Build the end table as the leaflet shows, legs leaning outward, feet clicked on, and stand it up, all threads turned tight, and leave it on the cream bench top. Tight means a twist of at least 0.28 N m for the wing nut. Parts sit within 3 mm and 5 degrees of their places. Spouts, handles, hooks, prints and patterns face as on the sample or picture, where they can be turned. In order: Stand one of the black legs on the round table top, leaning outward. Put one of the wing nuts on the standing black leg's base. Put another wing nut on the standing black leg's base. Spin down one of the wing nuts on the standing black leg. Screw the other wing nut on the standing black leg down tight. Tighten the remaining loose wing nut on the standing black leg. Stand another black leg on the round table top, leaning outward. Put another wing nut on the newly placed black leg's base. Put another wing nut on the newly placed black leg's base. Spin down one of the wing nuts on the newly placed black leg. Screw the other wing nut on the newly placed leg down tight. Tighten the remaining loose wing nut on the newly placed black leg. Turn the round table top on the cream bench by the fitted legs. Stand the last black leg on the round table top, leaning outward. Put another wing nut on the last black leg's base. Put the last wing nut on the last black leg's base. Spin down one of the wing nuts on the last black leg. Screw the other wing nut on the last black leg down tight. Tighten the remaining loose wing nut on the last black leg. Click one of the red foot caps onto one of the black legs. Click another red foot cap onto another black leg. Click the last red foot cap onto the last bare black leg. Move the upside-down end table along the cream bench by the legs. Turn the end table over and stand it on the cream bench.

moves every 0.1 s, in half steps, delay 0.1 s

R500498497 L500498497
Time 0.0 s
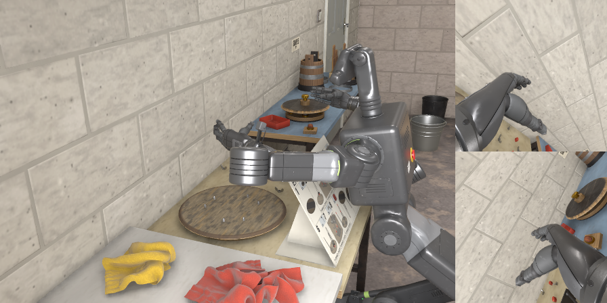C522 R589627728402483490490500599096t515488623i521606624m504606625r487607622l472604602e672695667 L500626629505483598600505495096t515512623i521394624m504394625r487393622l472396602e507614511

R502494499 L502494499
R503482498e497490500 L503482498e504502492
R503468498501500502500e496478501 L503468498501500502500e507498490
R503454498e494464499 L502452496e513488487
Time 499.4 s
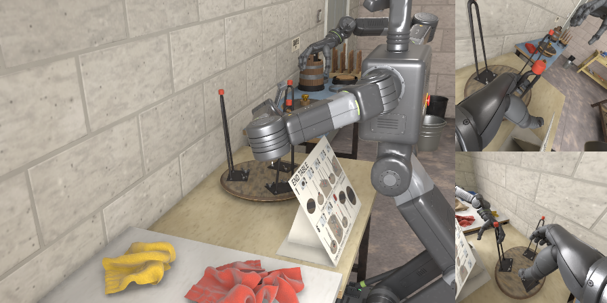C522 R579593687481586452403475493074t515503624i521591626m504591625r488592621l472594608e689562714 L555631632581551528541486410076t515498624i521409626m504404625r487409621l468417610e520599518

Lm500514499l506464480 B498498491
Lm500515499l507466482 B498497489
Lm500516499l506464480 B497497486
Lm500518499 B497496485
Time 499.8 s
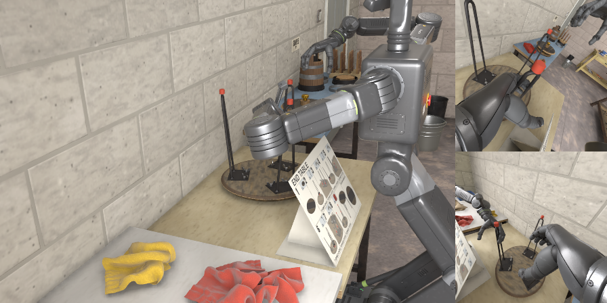C522 R582593689480586453403475496074t515503624i521591626m504591625r488592621l472594608e694562713 L557631634581551527539486409077t515498624i521408625m504403625r487408622l468417610e519599522

Li500511500m499519499l507465481 B497496484
Lm499521499l507464480 B497496483
Lm500523499l506463480 B496496482
Li500513501m500525499l507464480 B496496482
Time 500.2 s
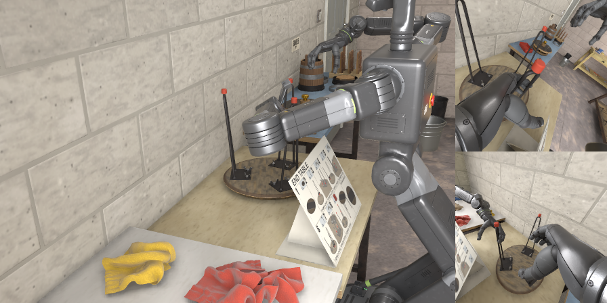C522 R590593692478586454403475501074t515503624i521591626m504591625r488592621l472594608e701562710 L562632638582552524535487407079t515498624i522406625m504400624r487408622l468418611e517599528

Lm500527499 B496496483
Li499514501m500529499 B497496483
Li499516501m500531498l507461479 B497496484
Lm500533498l509462481 B497497485
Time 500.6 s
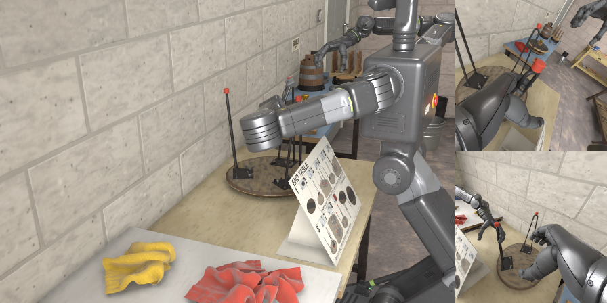C522 R597593694475586455403475506074t515503624i521591626m504591625r488592621l472594608e709562707 L566632642583552521531488406080t515498624i522405625m504399624r487409622l468422611e516598534

Li499517501m500535497 B497497487
Li499518501m501536496l508459480 B498497488
Li499519501m501537496l508458481 B498497490
Li499520501m501538496l507457480 B498498492
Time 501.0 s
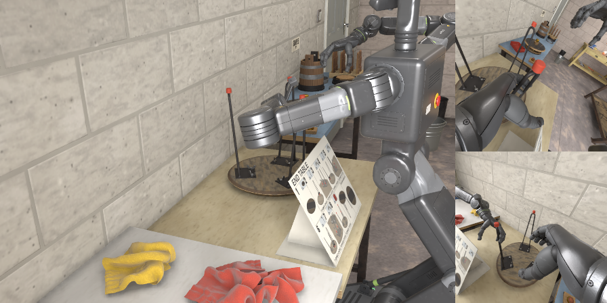C522 R602593696474586456404475509074t515503624i521591626m504591625r488592621l472594608e714562704 L568631645583553518528488405080t515498624i521405625m503400625r487409622l471426612e515598538

Li499521501m501538495 B499499495
Lm502538495l506457481
Li499521501l505456480 B500500499
Li499522500m502538494l506457482 B499500498
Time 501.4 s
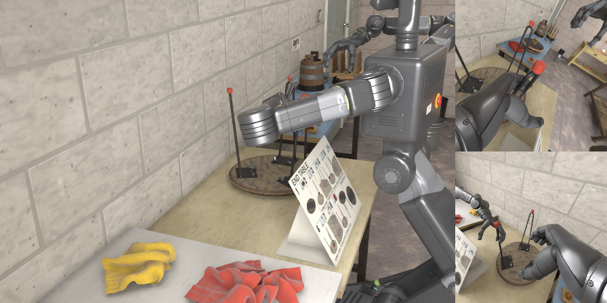C522 R603593696473586456404475510074t515503624i521591626m504591625r488592621l472594608e716562704 L569632646583553517527489404079t515498624i521406625m504401625r487409622l471428612e515598539

Ll504454480 B499499496
B499498493
Li498521500l505455482 B498498491
Ll503453480 B497497489
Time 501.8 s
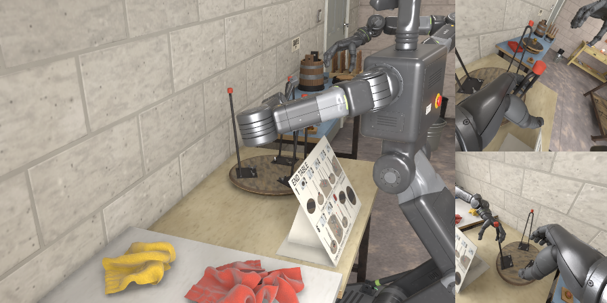C522 R604593697473586457404475512074t515503624i521591626m504591625r488592621l472594608e718562702 L569632647583553516526489404078t515498624i522407625m504402625r487409622l471431612e515598541

Li498522500l503452480 B497497488
Lm501537494l503452481 B498497486
Li499522500l504453482 B497497484
B497496483
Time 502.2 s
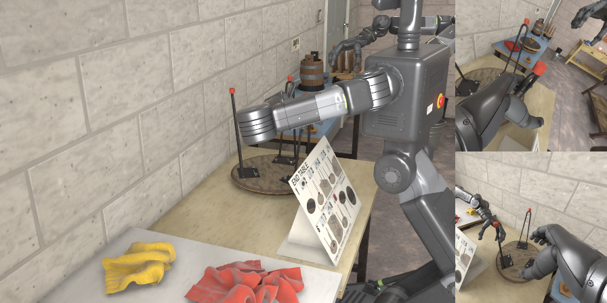C522 R611593698471586458404475516074t515503624i521591626m504591625r488592621l472594608e724562699 L573631650584553513522489403077t515498624i520408625m503403624r487409622l472436612e514598546

Ll503450483 B496496483
Ll502449484 B497496483
Li500522500 B496495483
Li500523500m503536494l499443481 B496495482
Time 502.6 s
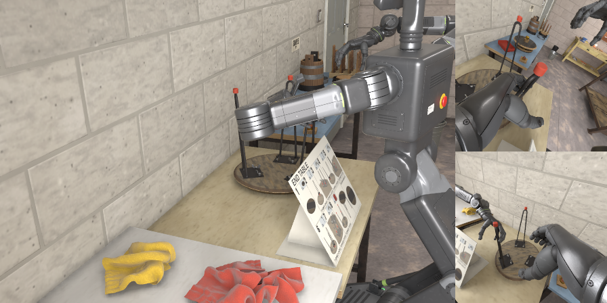C522 R617593699469586459405475520074t515503624i521591626m504591625r488592621l472594608e731562695 L577631653584554509518490402077t515498624i520408625m502403624r487409622l472440611e514598553

Ll498442481 B496496482
Li499522499 B497496483
Li499522499l497440482 B497496484
Ll496438483 B497497485
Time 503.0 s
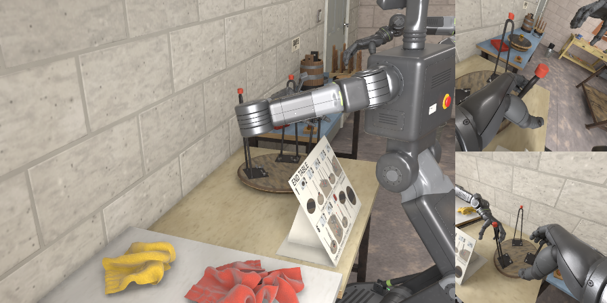C522 R624593700467586461406475525074t515503624i521591626m504591625r488592621l472594608e738562690 L582631656584555505512490401075t515498624i521410626m502406625r487409622l473446610e514598559

Li499520499m504533494l496438485 B497497486
Li500519499 B498497488
B498497490
Li500517499l497436486 B498498492
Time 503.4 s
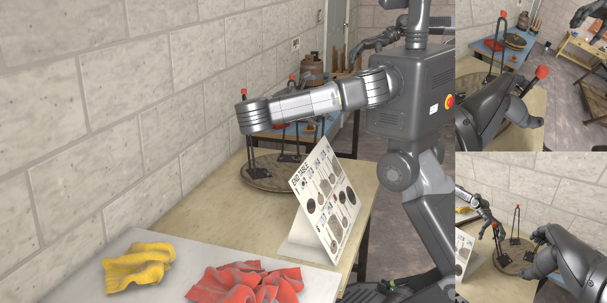C522 R630593701465586462407475529074t515503624i521591626m504591625r488592621l472594608e742562686 L587631659584554501508490401073t515498624i521412625m507406625r487409622l472450609e514598564

B499499494
Li499515500l499438488 B499499496
hold
Li499514500l499437487 B498498492
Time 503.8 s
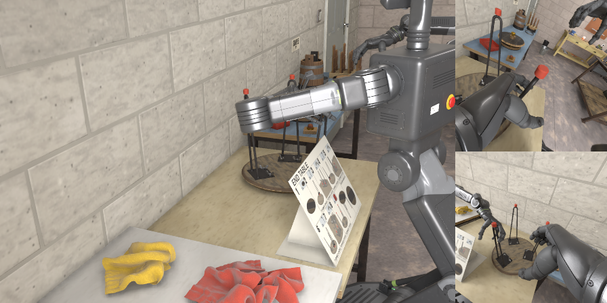C522 R632593701465586463408475530074t515503624i521591626m504591625r488592621l472594608e744562685 L588631659584554499506490401073t515498624i521412625m509406625r487408622l472450609e514598565

Li499513500m497532494r501500500l499435486 B497496483
Ll499433484 B496495478
Li499512500l500435486 B497497485
Lm496532493l499432483
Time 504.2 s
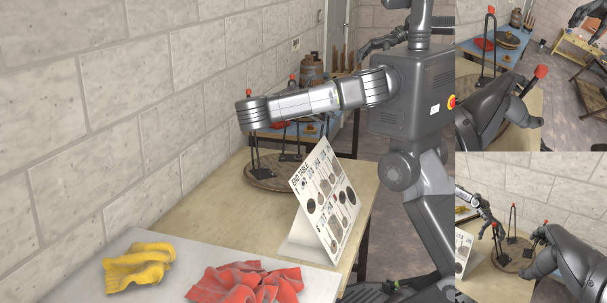C522 R640593701463586464409475534074t515503624i521591626m504591625r488592621l472594608e750562680 L594631662584554495501490400074t515498624i521411625m509407625r486405621l472451609e515598572

Li499512501r502504501l498433484
Lr502505501l501436487
Lm495532493r503506501l498433483
Lr503506501l498432483
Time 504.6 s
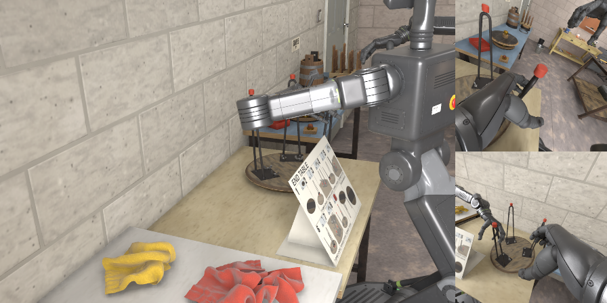C522 R639593701463586464409475534074t515503624i521591626m504591625r488592621l472594608e750562680 L594631662584554495500491400074t515498624i521410625m508407625r486405621l473451609e515598572

Li500512501r503506501l498432485
Lr504507501l500435488
Li500512501m496532493l499433486
Li500512501r504508501l498432484
Lr505509501l498434485
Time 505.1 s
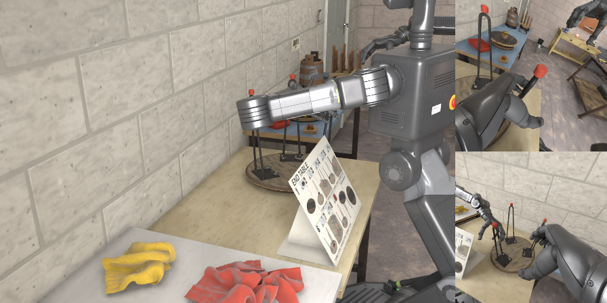C522 R639593701463586464409475534074t515503624i521591626m504591625r488592621l472594608e750562680 L594631662584554495499491400075t515498624i520409626m507406626r486405621l473451609e515599572

Lm495533492l499436487
R501502498e501508503 L500502500500500500500r505510502l498435486e501510498
R500512500e501534507 L500512500i501512500r505511502l496432484e504544496
R500530500e500558509 L501532498r505511501e509582495
R497548501e500574509 L501554498r505511501e513612495
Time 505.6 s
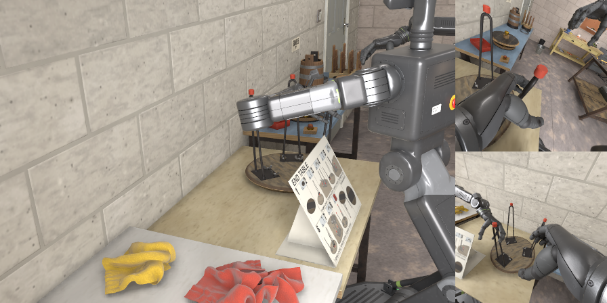C522 R640596701463586464409475534074t515503624i521591626m504591625r488592621l472594608e750568681 L594631662584555497502492400072t515498624i521413626m507409626r487408622l474454608e515604571

R495560502e500568504 L500578496496506498500i500507500l495431486e517620497
R494556504e498558504 L503588495i499506500m495530492l494429486e516614499
R496550505498500499500e497552501 L504586493i498505500e513604500
R496544503e499552497 L507580490i497505501m497533493r499507501l492427487e513596502
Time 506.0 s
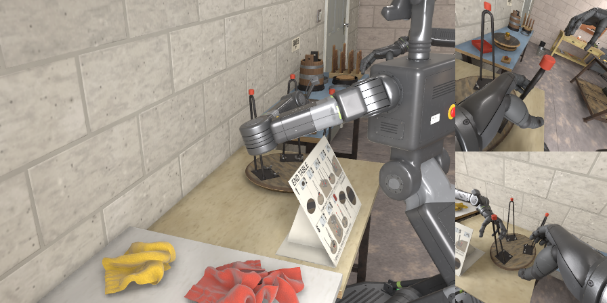C522 R639607701463586464409475534074t515503624i521591626m504591625r488592621l472594608e750580682 L593641663583556499503495400074t515498624i523411625m502405625r491409622l478458606e517623570

R500542500e499550497 L510574489m499534493r499507500e512594504
R500536500e499550497 L514566489i496508501e512592508
R502520501e499544497 L516552490i495511501r499495499e511584514
Re500526500 L518536491m503534495r498492499l488427488e512558512
